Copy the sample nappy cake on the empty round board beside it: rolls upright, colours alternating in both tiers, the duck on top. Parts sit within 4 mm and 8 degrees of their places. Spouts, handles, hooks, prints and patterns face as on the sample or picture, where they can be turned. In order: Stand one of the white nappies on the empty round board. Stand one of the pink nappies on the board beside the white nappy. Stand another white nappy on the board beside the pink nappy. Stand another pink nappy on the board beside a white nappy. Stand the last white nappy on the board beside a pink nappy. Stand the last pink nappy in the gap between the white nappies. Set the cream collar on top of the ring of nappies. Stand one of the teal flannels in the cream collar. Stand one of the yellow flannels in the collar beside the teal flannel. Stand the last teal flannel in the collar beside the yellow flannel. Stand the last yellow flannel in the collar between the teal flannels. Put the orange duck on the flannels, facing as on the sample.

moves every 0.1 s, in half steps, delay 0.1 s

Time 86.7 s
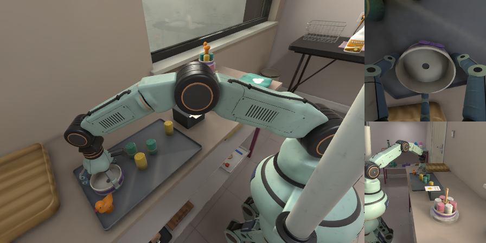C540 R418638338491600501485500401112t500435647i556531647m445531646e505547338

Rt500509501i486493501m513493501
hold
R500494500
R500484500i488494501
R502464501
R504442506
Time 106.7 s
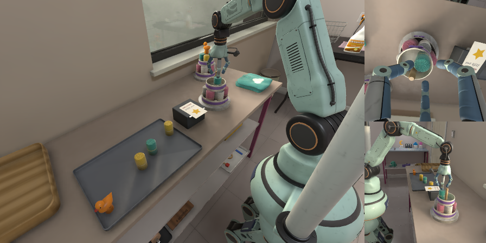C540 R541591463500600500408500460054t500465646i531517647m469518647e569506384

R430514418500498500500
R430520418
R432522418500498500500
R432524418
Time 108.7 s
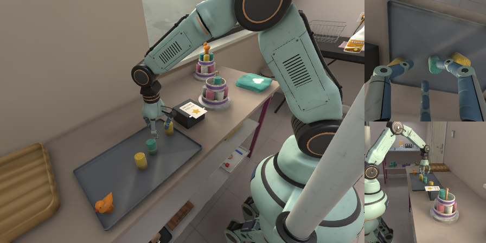C540 R465615372500600501411500455055t500464647i531517647m469518647e535510353

R441520428
R451516442499498502500
R466512458
R480508474
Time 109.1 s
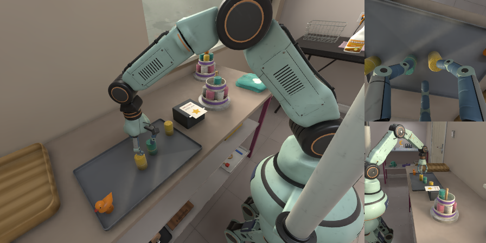C540 R453619357500600500411501454055t500464647i531517647m469518647e527516348

R489502490
R497500497
hold
hold
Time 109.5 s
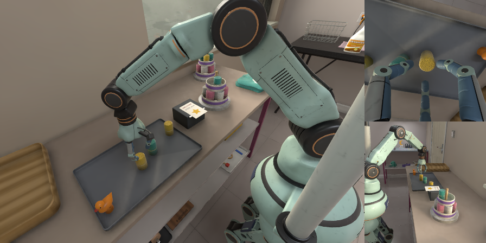C540 R451619355500600500411500454055t500464647i531517647m469518647e526517347

R500512500
R500526500
R502534501
R503534499
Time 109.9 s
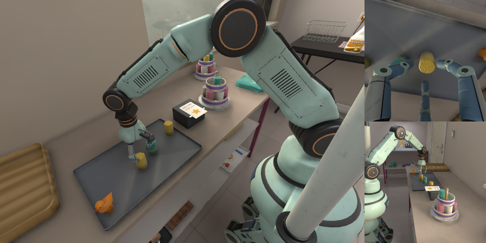C540 R451623355500600500411500454055t500464647i531517647m469518647e525518348

R503528499
R501518498
R500508500
hold
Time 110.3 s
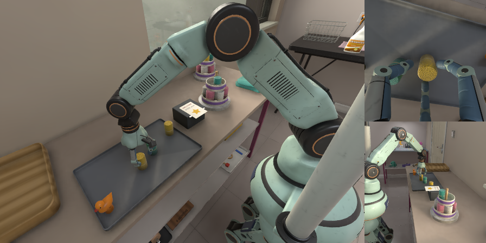C540 R451628355500600500411500454055t500464647i531517647m469518647e523520348

hold
Rt500506500i495498500m505497500
hold
Rt500506500i495497500m505497500
Rt500506500i495497500m505497500
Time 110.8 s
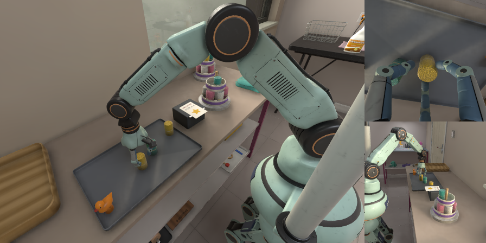C540 R451628355500600500411500454046t500470647i527516647m473515647e523520348

Rt500506500i499500500m501500500
Rt500506500
Rt500506499i500501499m500501499
Rt500506499
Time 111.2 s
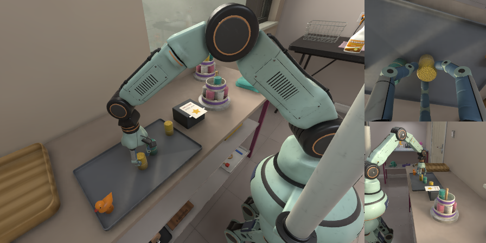C540 R451628355500600500411500454040t500477647i527515647m473515647e523520348

Rt500503499i494496498m506497498
Rt500505498i489493497m511493497
Rt500508496i485490494m515490494
Rt500509496i486492495m514492495
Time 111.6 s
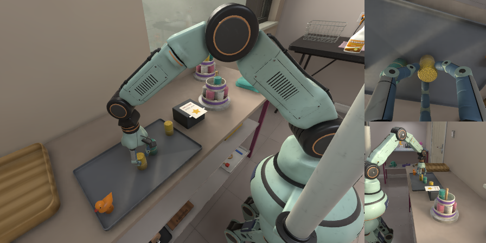C540 R451628355500600500411500454037t500478647i525514647m474514646e523520348

R500498500
R500488500m513494495
R502474501t500509496
R505454504
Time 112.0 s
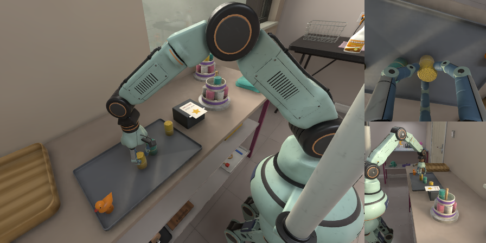C540 R451625355500600500411500454035t500479646i524514646m476514646e524519348

R509434512
R523422530
R540420548
R552434563
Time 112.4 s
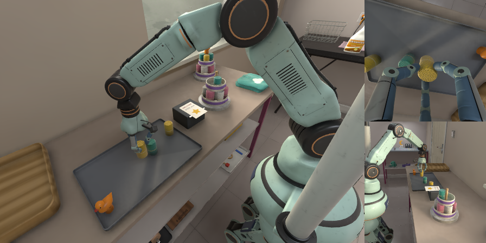C540 R456609361500600500411500454034t500479646i523514646m477514646e533511349

R559448572m511493496
R565460579
R568468582
R568474582
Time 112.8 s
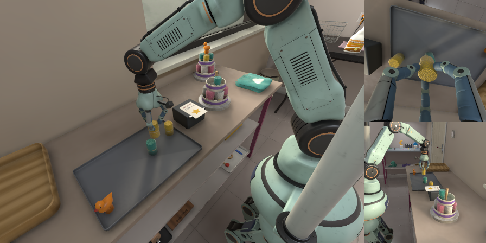C540 R470600378499600500411499454033t500479646i523514646m477514646e546503354

R568476582
R568476584
R568476584501498498500i490493495m510493496
R570474582
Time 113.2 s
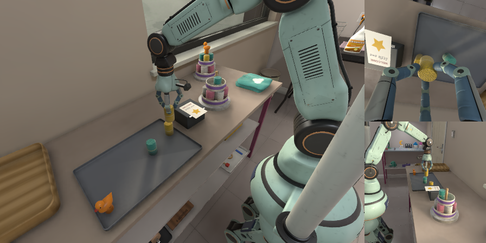C540 R486595396499600500412499453033t500479646i523514646m477513646e555499358

R570476582
R570476584
R568476582
R568474582
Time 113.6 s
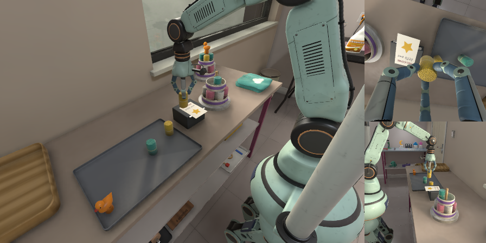C540 R501589414500600500412500453033t500479646i523514646m477513646e562498362

R568476582
R568476582t500509496i491492496m509492496
R568476582500500500500
R568476582
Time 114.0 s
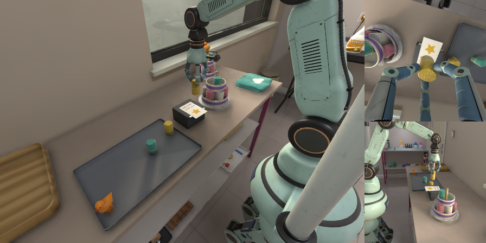C540 R516584432499600500412499453033t500479646i523513646m477512646e566498367

R570476584
R570476584
R570476582
R568478582
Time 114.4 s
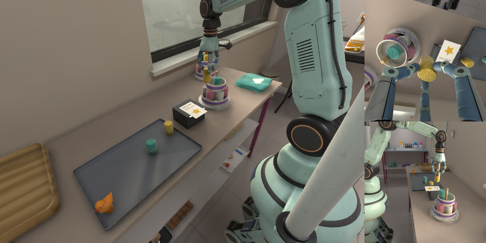C540 R531578451499600500412499453033t500479646i523513646m477512646e569501375

R568478582
R568480582
R569484580
R557504567
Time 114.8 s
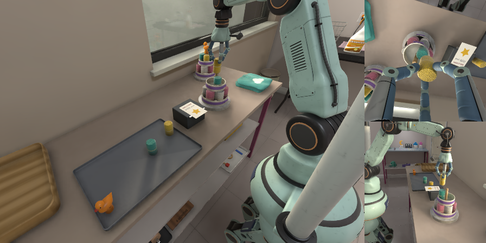C540 R547574469499600500412499453033t500479646i523513646m477512646e572507387

R541524551
R523530530501498498500t500510496i492492497
R511526510
R502514501
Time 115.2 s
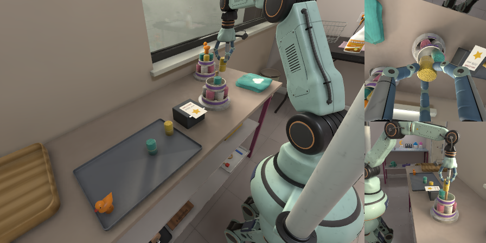C540 R553579476500600499412500452033t500479646i523513646m477512646e574511394

hold
R498500499
hold
hold
R500506500
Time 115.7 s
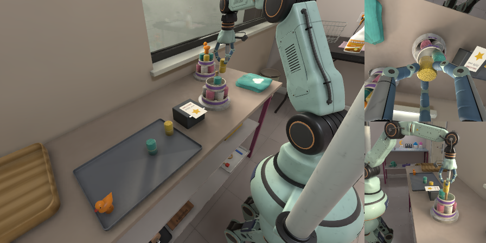C540 R553580476500600500412500452033t500479646i524512646m477512646e574511393

R500510500
R498514499
R499514497
R501516498
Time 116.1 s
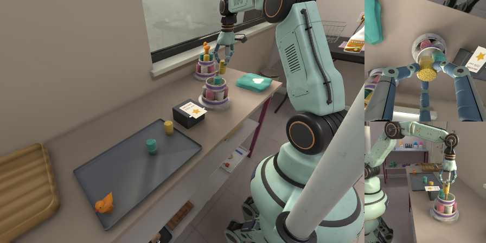C540 R552583476500600500412500452033t500479646i524512646m476512646e574511393

R500518500
R500526500
R500532500
R500538500
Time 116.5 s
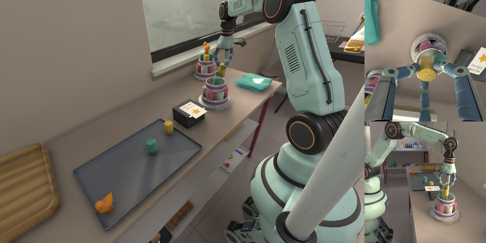C540 R553588476500600500412500452033t500479646i524512646m476512646e573512394

R500542500i490493496
R500542500
R500540500
R500534500
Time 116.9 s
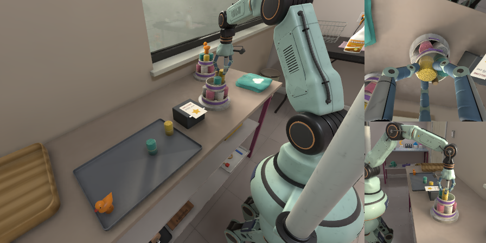C540 R552597476500600500412500452033t500479646i524512646m476512646e573514396

R501526498
R500516500
R500512500
hold
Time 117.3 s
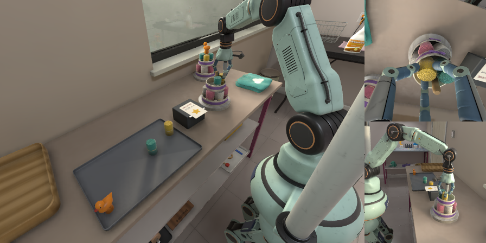C540 R552601476500600500412500452033t500479646i524512646m476512646e573514397

R500502500
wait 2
R500500500t500505498i495497498m505497498
Rt500499500i499500500m501500500
R500498500t500498500i502501500m498501500
Rt500496500i504502500m496502500
R500496500t500488500i509505500m491505500
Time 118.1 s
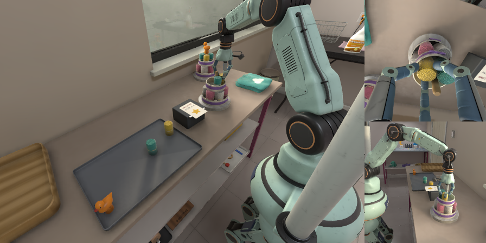C540 R552601476500600500412500452038t500476646i525513646m475513646e573514396

R500492500t500488500i508505500m492506500
R500482500t500492500i503503500m497503500
R500470500
R494450494
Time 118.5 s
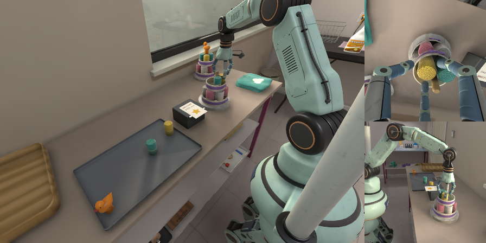C540 R552598476500600500412500452057t500465646i532518647m468518646e573513396

R485438484500502500500
R463450461502516501500
R443472439502530501500
R432496429503536499500
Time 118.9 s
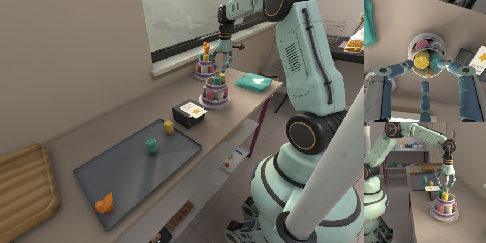C540 R547588470500600501409500460056t500464646i531518646m468518646e571508387

R432512429503538499500
R434522430502538501500
R434524430502536501500
R434524430502536501500
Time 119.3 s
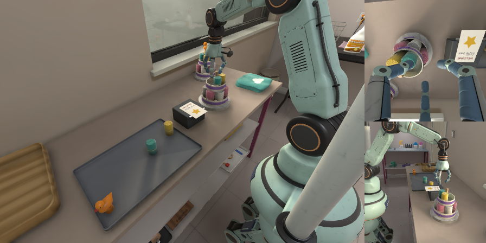C540 R532591454501600503401501487056t500464646i531518646m468518646e567503378

R434524430502538501500
R434524430504538501500
R434524430504536501500
R434524428502536501500
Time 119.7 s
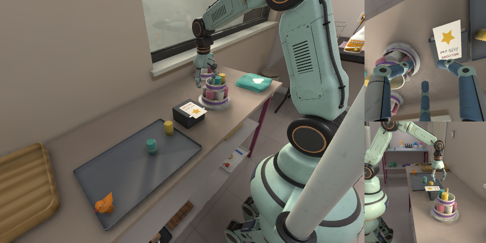C540 R518596439502600505401501515056t500464646i531518646m468518646e563501371

R434524428501538503500
R434524430503538503500
R434526430504538501500
R434526430503538503500
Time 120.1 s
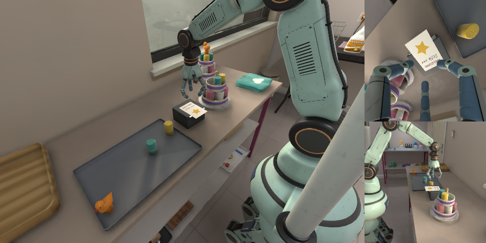C540 R503602423503600507409499543056t500464646i531518646m468518646e557501366

R433526427503538503500
R434524430503538503500
R434524430503536503500
R434526430503536503500
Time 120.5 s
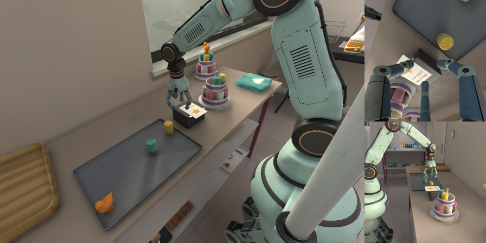C540 R488607407503600509425496567056t500464646i531518646m468518646e549504362

R434526428505538504500
R434524428505538504500
R434524430502538505500
R434526430502538505500
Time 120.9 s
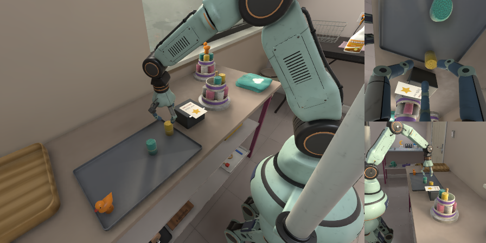C540 R474613391504599511447492585056t500464646i531518646m468518646e539508358

R436526430504536506500
R444522437505532504500
R453518447503526503500
R468512465501518503500
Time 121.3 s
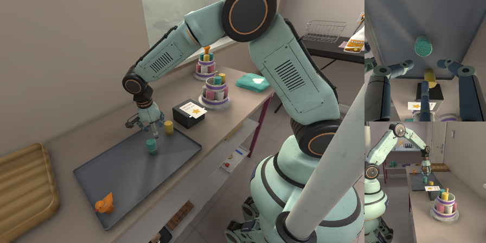C540 R461618377505599513471489595056t500464646i531518646m469518646e530514353

R480508480501512503500
R491504490
hold
hold
